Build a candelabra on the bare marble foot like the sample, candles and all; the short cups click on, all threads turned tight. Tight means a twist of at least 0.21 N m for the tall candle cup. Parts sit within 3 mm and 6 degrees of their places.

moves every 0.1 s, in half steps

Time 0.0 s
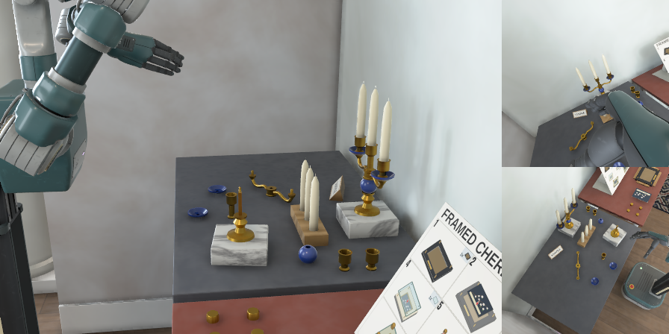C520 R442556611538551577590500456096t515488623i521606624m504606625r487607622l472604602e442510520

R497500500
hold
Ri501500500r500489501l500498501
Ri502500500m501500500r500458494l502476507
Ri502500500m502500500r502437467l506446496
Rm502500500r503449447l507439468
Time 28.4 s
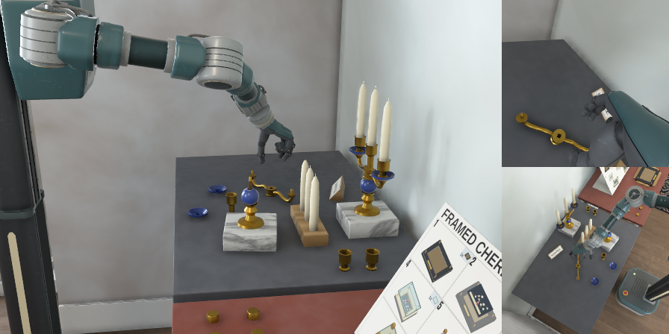C520 R515632646491599514585501553056t515511624i523582626m506582625r490540566l479539560e483549552

R505572528498486499500e469592527
R500552514498494499500e473570518
R498526506
R497510500501500498500
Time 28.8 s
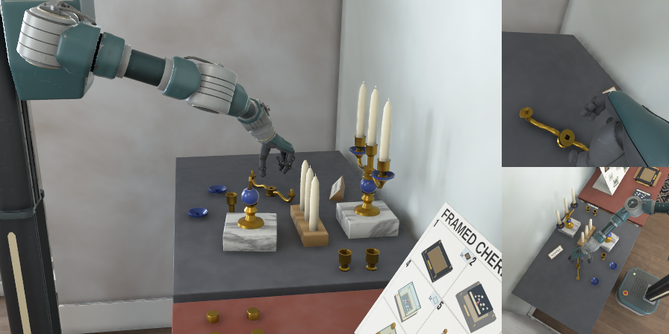C520 R516643650491599512581501559056t515511624i523582626m506582625r490540566l479539560e478564556

hold
hold
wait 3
R497500498
hold
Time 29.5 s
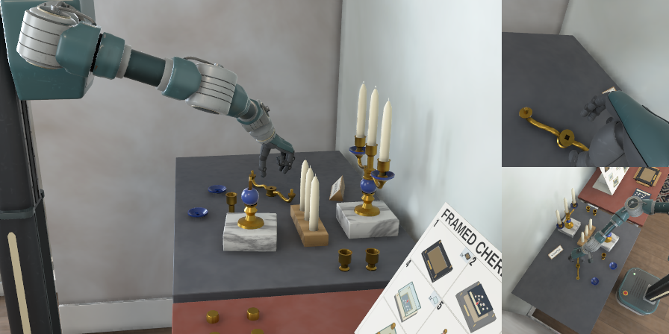C520 R516644649491599512581500559056t515511624i523582626m506582625r490540566l479539560e478564555

hold
hold
R497524505t500505500i500495500m500495500e484530509
R494548508e470558515
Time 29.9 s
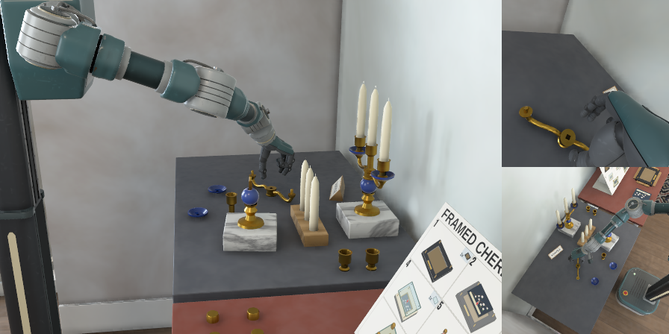C520 R516647650491599512581500559051t515513624i523580626m506580625r490540566l479539560e477566556

R491558509t500502500i500499500m500499500e463564521
R494550508t500506500i500498500m500498500r500500499l500500499e465552522
R494542505t500501500m500499500l501500500e468544521
R494534505t500503500i500497500m500498500e472536519
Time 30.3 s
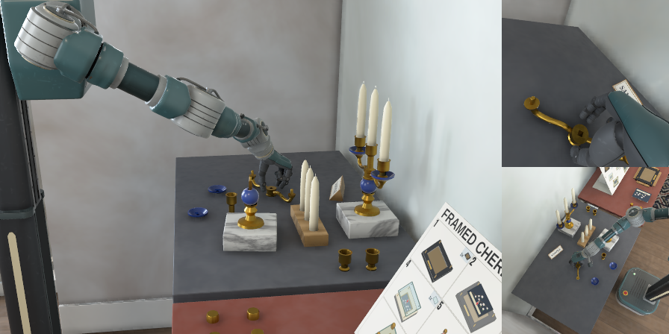C520 R515657651491599512581500559045t515517624i523577626m506577625r490540566l479539559e470577559

R496520502t500499500i500499500
hold
Ri500501500
hold
Rt500503500i500497500m500497500
R498498499500502500500t500505500i500495500m500495500
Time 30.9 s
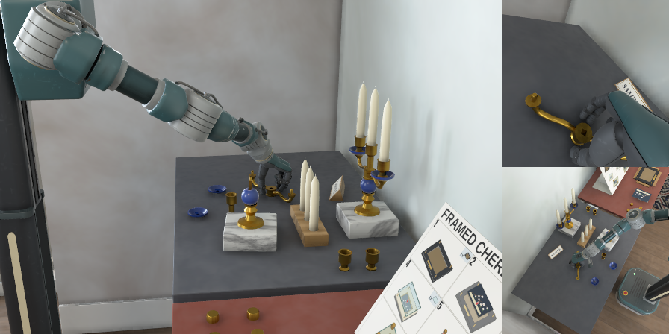C520 R515659652491599512581500558044t515517624i523576626m506576625r490540566l479539559e468580561

R500498497i500494500e494508498
Rt500504500i500494500m500495500e492512497
R497500498t500504500i500494500m500495500
Rt500504500i500494500m500495500
